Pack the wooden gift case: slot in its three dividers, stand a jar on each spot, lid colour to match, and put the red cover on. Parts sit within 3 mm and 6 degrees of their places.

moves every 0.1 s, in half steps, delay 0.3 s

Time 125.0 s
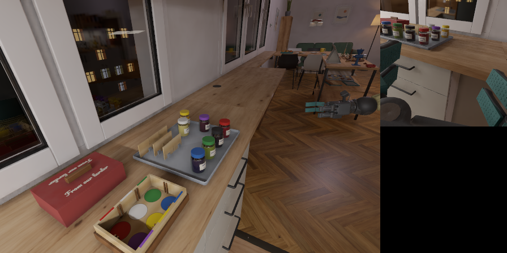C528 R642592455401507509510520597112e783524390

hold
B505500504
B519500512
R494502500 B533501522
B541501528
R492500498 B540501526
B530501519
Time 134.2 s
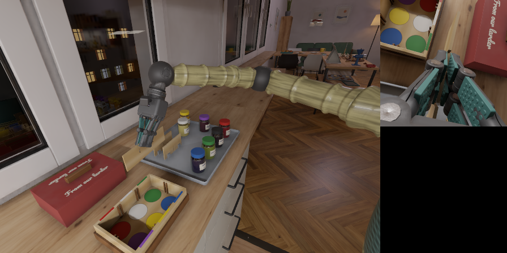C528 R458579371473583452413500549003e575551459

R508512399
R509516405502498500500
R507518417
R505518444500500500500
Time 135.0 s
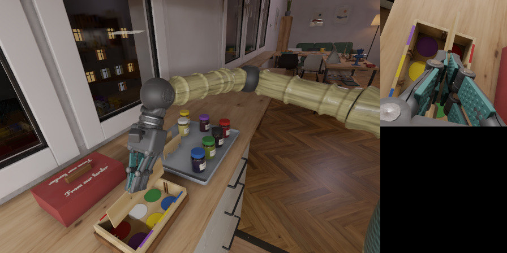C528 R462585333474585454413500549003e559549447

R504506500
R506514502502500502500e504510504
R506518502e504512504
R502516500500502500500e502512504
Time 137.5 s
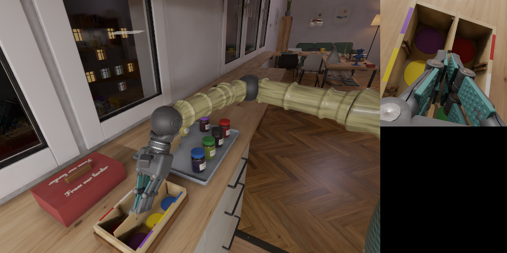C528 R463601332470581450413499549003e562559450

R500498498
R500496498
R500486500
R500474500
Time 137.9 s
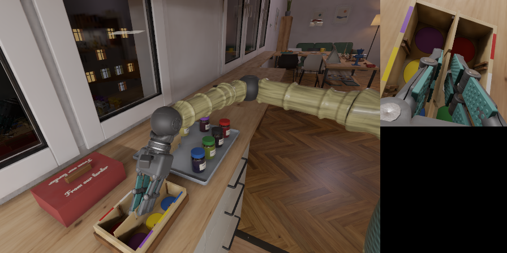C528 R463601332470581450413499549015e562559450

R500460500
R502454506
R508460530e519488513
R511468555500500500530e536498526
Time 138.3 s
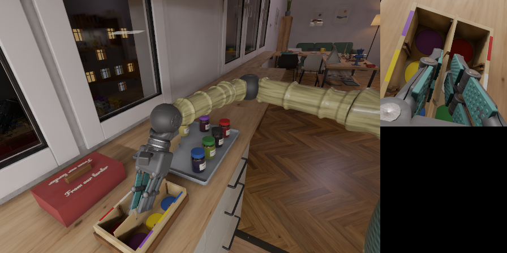C528 R463597332470581449413499549015e562557450

R517474579e552500535
R519478593e562498541
R521486595e566506540
R520484597e564502536
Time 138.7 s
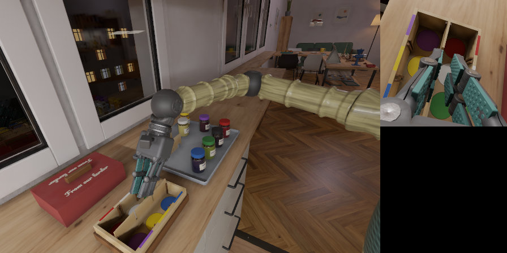C528 R465588341470581450413499550020e570554455

R522490599502500498500e562502533
R522488599e560498529
R522494597e560504527
R520494597e555506523
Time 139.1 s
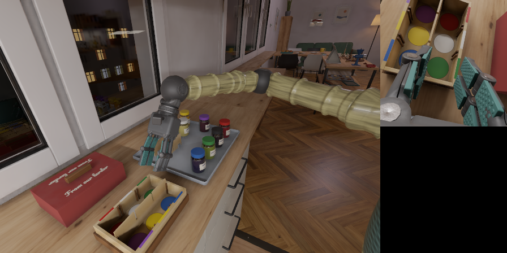C528 R469585363470581449413499550045e584555464

R520496599
R522498597
R522500599502500498500
R521504595
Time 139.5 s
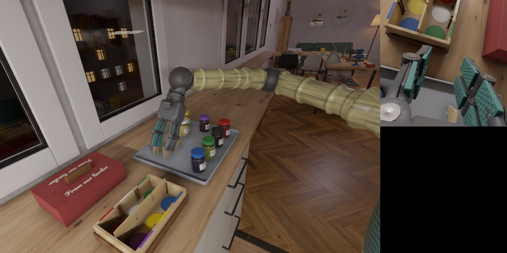C528 R473584385471581450413499549045e598556470

R517510589
R516516577
R511518553
R505518526e510512503
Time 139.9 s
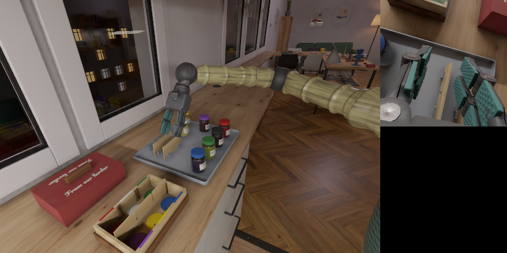C528 R478584407471582450413500549045e609557473

R500512508
hold
hold
hold
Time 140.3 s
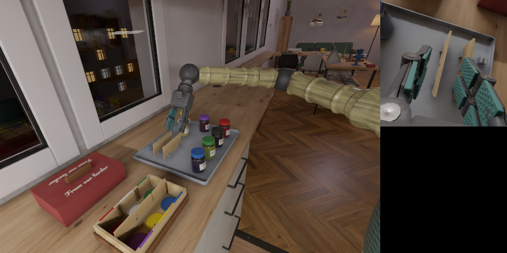C528 R480588418472582450413500549045e612559474

R500510498502498500472
R500522498
R500536498
R500542500
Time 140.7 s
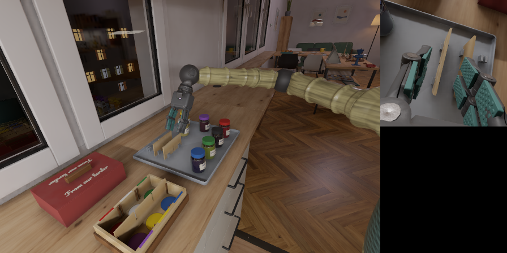C528 R480589418472582450413500549045e612559474

R500536500
R500522498
R500510498
hold
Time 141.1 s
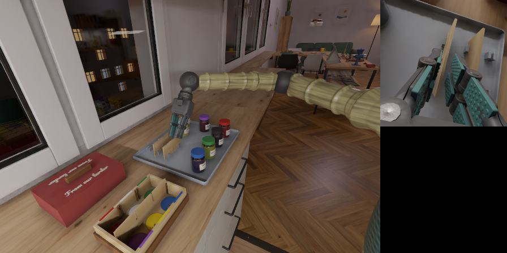C528 R480598418472582450413500549017e613561474

hold
R502498498500500500483
hold
hold
hold
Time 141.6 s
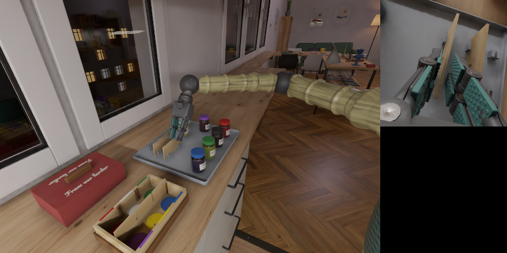C528 R480599418472582451413500549017e613562474

hold
hold
R500486498
R498470496
R497462488500502500500
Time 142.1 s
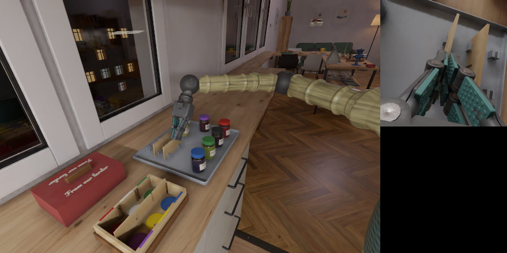C528 R480599418472582450413500549003e613562475

R497462474500504500500
R491466448500514500500e488492499
R488470427500526500500e482486495
R485476421502534498500e480484495
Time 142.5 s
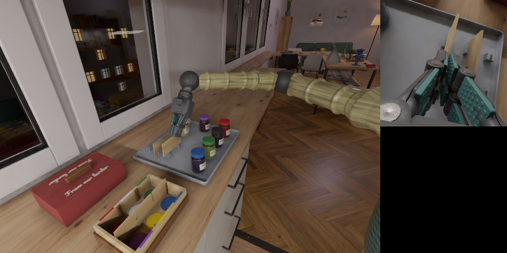C528 R479593416471582451413500550003e612559474

R488480427500538498500
R488484429500538498500
R488484429500536498500
R488488429500536498500
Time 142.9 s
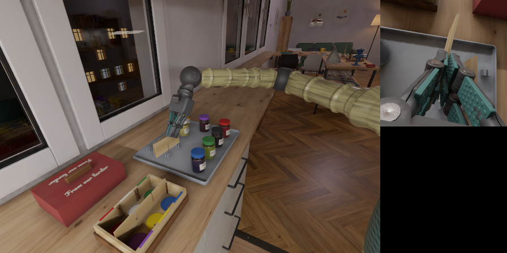C528 R477587401463583459425500567003e607556473

R488488427500538498500
R490488428500538498500e447476479
R490488428500538498500e438478473
R488488429500538498500e432472468
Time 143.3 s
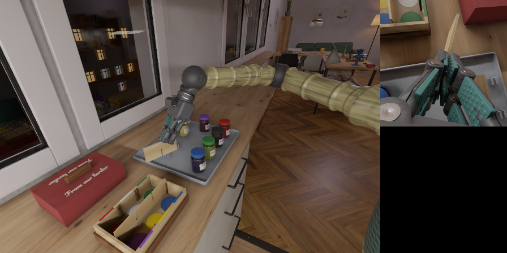C528 R474584385454584471448501585003e598550470

R488490427500538498500e426472462
R488490427500538498500e421474456
R488492429502538498500
R488492429502538496500
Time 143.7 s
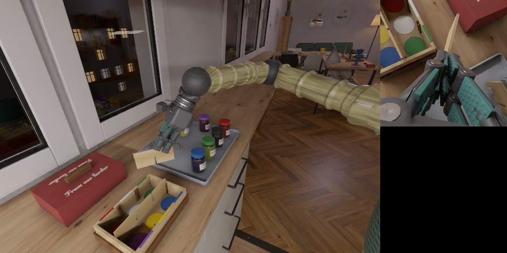C528 R472581370448584486475501597003e584544463

R490492426500538496500
R490494426500536498500
R490496428500536498500e420474426
R488496429502538498500e419478422
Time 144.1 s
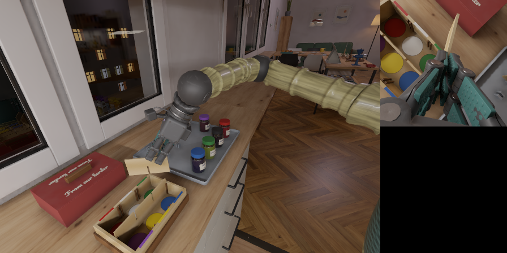C528 R470580354448585502504500600003e566537450

R488498427502538498500e421480416
R488500423500534498500
R490504424500528498500
R493508442500518500500
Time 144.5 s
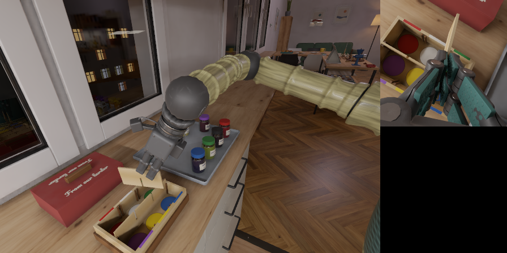C528 R467579338452586517532500595003e549532433

R494512464500508500500
R497508486
hold
hold
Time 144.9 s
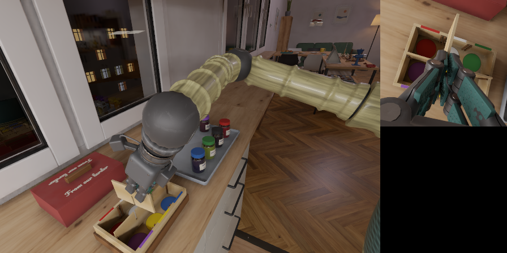C528 R465580323457586525549499587003e538529419

R500502502498500502500
R500506502498500504500
R500508502
R500508500
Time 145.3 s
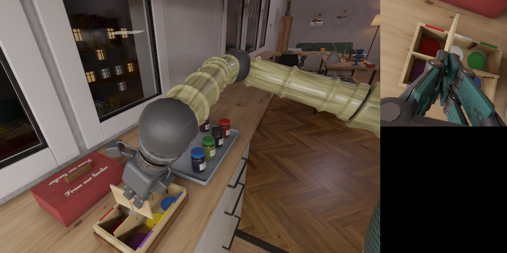C528 R465581322456587525549500587003e538530419

R500508500
R502508500
R504508500
R502510498
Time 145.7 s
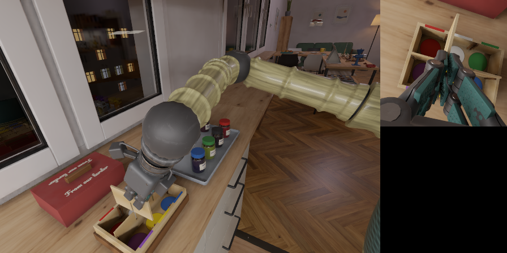C528 R465583323455586524549501587003e538531420

R502512496
R500512498
R498508500
R496504502
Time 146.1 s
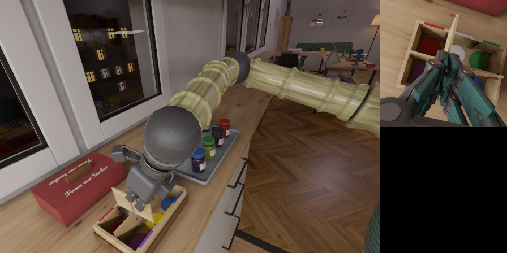C528 R465585323455586524549501587003e538532420

R496504500
R498506498
R502508500e498512502
R504510502502498502500
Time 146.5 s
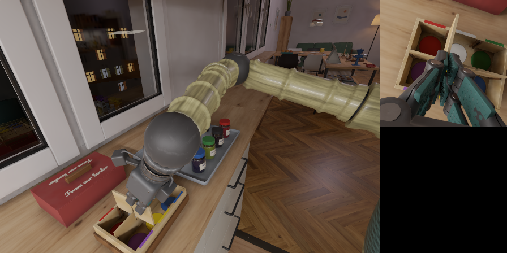C528 R465587323455586524549501587003e538533420

R504510500502498506500
R504510496504500508500
R504514496504500506500
R504514496504500506500
